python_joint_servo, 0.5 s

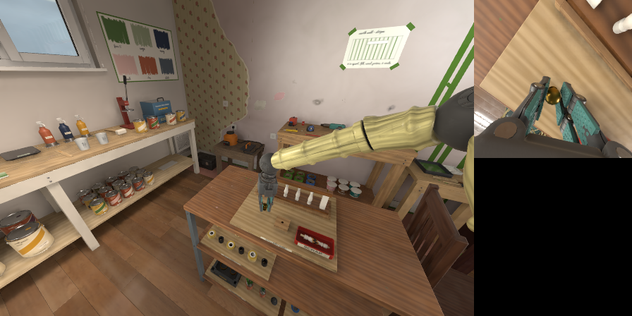R joints 123 9 48 99 -56 -55 50, 707 81 853, 0 1 -100, 28 -96 -1, 23. Torso joints 532. Camera 137 29 1408, 83 28 -47, 32 -95 0
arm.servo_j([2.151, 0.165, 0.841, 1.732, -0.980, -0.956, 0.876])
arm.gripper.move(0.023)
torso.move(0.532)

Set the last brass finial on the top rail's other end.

arm.servo_j([2.218, 0.334, 0.823, 1.705, -0.940, -1.078, 0.738])
arm.gripper.move(0.018)
torso.move(0.533)
